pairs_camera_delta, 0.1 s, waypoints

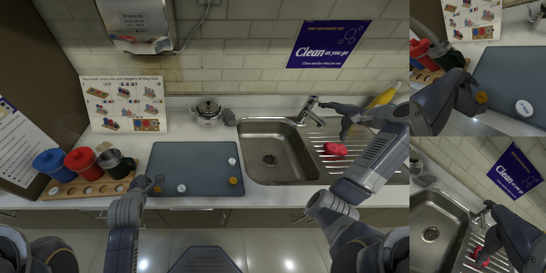R 484 -42 604, 0 49 87, -1 -87 49, 96, tips -12 -11 117, 26 138 102, 4 140 113, -16 134 108, -36 121 88. L -201 206 619, 26 45 85, 64 58 -50, 29, tips 15 -17 124, 15 -77 125, 6 -43 74, -10 -40 66, -21 -39 59. Base. Head 0 49. Camera 650, 0 -66 -75

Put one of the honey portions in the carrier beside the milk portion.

R: position x=+0 y=+0 z=+0 rotation rx=-0.3 ry=-0.1 rz=-0.3 grip=-1 index index_x=+0 index_y=+1 index_z=-1 middle middle_x=-2 middle_y=+0 middle_z=+0 ring ring_x=+0 ring_y=-1 ring_z=+0 little little_x=+0 little_y=+0 little_z=+0 | L: position x=+0 y=+11 z=+14 rotation rx=+0.2 ry=-0.4 rz=-0.2 grip=+1 thumb thumb_x=+0 thumb_y=+0 thumb_z=+0 index index_x=+0 index_y=+0 index_z=+0 middle middle_x=+0 middle_y=+0 middle_z=+0 ring ring_x=+0 ring_y=+0 ring_z=+0 little little_x=+0 little_y=+0 little_z=+0 | base forward=+0 left=+0 turn_left=+0.0 | head pan=+0.0 tilt=-0.3
